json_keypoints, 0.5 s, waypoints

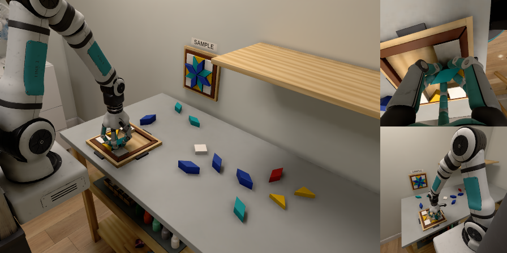R 409 112 43, 0 0 -100, -37 93 0, 37, tips 0 -19 146, 26 -9 146, 17 24 147, -18 25 146, -26 -9 146. Base. Camera -114 -735 722, 64 56 -52, 68 -73 4
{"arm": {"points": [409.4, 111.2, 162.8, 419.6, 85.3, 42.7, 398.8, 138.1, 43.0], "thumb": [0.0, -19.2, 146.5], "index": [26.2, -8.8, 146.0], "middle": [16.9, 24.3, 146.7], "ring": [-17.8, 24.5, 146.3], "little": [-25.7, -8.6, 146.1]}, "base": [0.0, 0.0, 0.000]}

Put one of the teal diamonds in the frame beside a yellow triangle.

{"arm": {"points": [409.4, 111.2, 163.0, 420.4, 83.2, 42.9, 398.0, 140.1, 43.1], "thumb": [0.0, -21.8, 146.6], "index": [28.6, -9.4, 146.1], "middle": [18.4, 26.2, 147.0], "ring": [-18.4, 25.9, 146.4], "little": [-28.0, -9.2, 146.3]}}
